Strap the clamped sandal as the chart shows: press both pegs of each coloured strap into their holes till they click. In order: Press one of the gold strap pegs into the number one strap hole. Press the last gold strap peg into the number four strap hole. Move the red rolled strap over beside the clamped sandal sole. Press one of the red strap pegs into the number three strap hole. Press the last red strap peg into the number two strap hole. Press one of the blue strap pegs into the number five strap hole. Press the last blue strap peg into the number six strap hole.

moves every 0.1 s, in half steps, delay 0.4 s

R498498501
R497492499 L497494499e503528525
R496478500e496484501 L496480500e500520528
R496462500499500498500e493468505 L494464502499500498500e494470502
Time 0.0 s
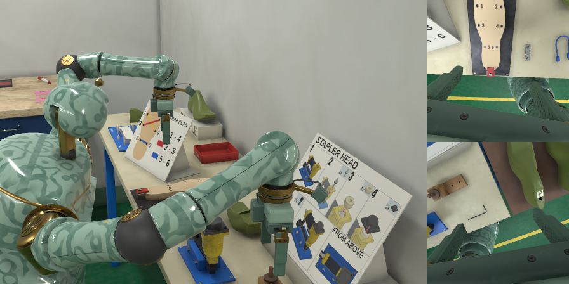C521 R533660504500600500513500401110e474630470 L465664691500600499513499401110e393612697

R495448498e491454510 L493450499e491428478
R497442497e491448514 L495442498e493420471
R500452500e493452514 L500450500e496434480
R501458502500500500500e492456512 L501458502e497446488
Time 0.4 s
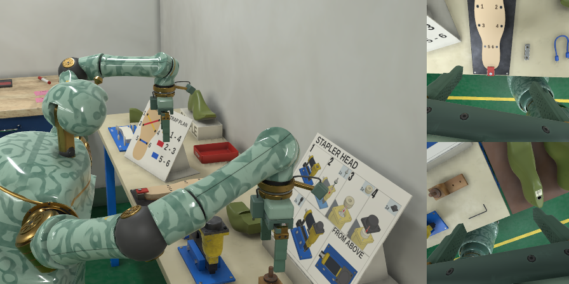C521 R533657505500600500513500401110e473629471 L465661691500600499513499401110e393615701

R500462500e493460509 L500462500e500452494
R499460498e494458511 L499460498e500452494
R500460500e494458513 L500460500e500454496
R503464501e497460514 L501464502e501456497
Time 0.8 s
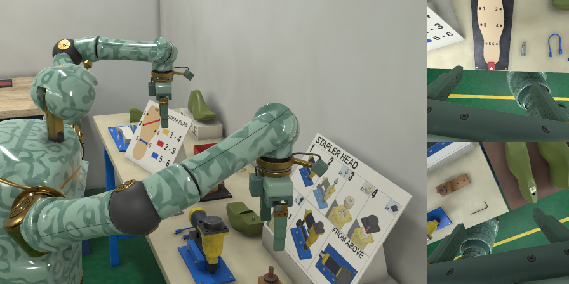C521 R533645504500600500513500401110e471618474 L464650691501600499513499401110e392600696

R503476501e497466510 L503474501e504460500
R502490499501500502500 Le505476502
L502498499500500500500
hold
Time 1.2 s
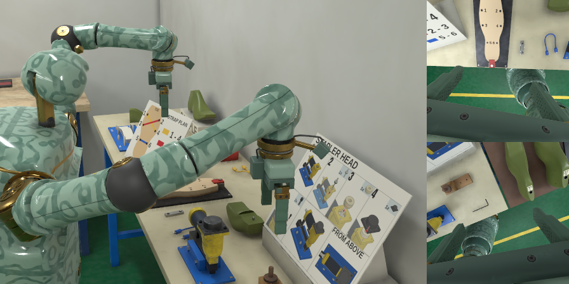C521 R533637504501600500513500401110e470609476 L464642691501600499512499401110e392589694

hold
hold
hold
B501504503
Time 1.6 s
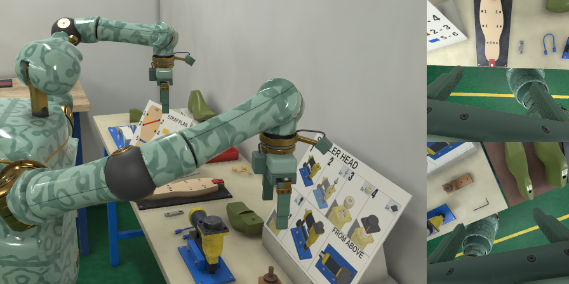C521 R533635504499600500513500401110e470604478 L465640691500600499513499401110e393584695

B503511510
B506520518
R499496509 B508530525
B510538532
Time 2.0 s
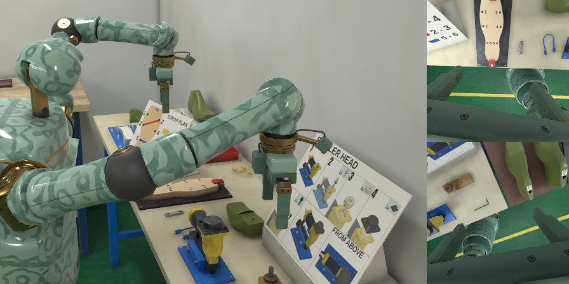C521 R533635504500600500513500401110e470604478 L465639691501600499513499401110e393584694

B512546539
B514552544
B515558549
B515563553
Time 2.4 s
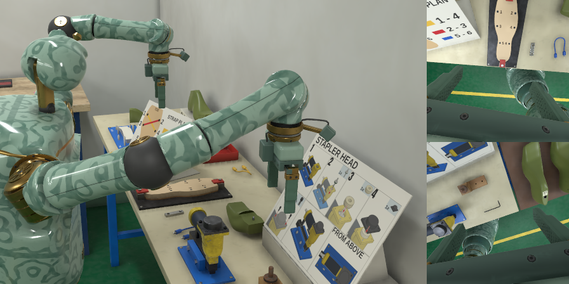C521 R539635524500600500519501402110e475604491 L459639706501600500519499402110e388584703

B515565555
B516566557
B516566557
B516566555
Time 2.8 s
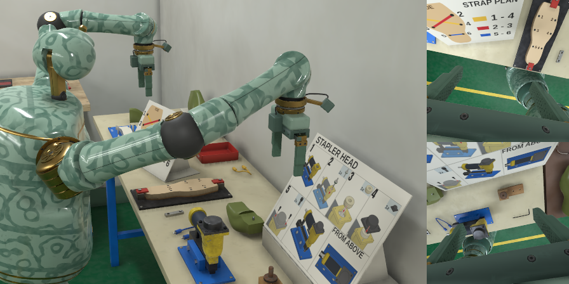C521 R546635571499600500532500405110e488604527 L442639740501600499532499405110e373584726

B516563553
B515558550
B513553545
B512547540
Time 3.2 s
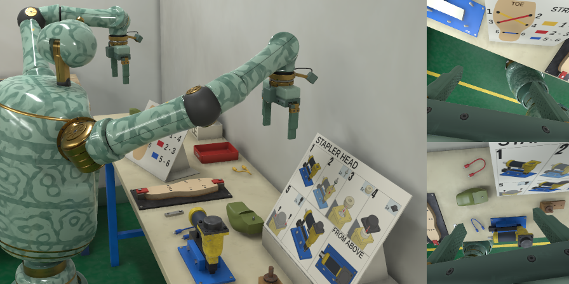C521 R546635629499600500548500412110e496604576 L415639778501600499548499412110e349584752

B510539534
B508531527
L500496496501500502500 B506522518
B504513510
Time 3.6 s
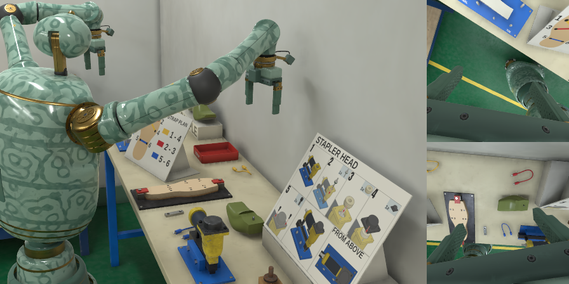C521 R538635679500600500560500420110e496604620 L386639807501600499560499420110e324584772

hold
hold
hold
hold
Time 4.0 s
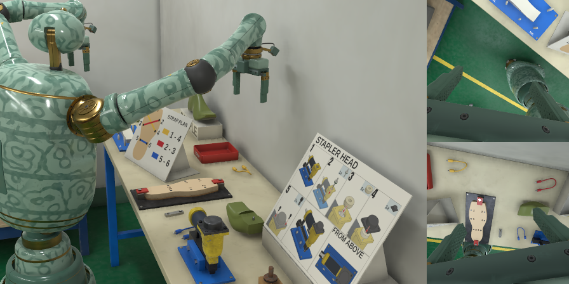C521 R531635703500600500566500425110e493604644 L370639820501600499566499425110e309584781

hold
hold
hold
R481504497498492501475
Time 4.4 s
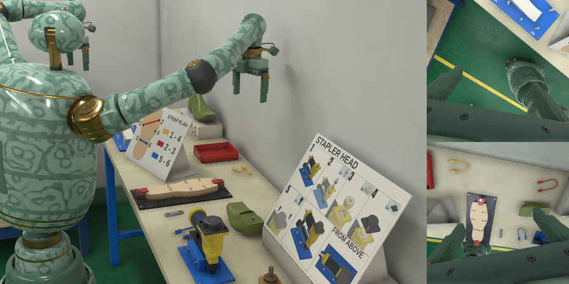C521 R531635703500600500566500425110e493604646 L370639820500600500566500425110e309583782

R464510497496480501500
R468514502495464504500
R481516507494450507500
R493518514491442506500
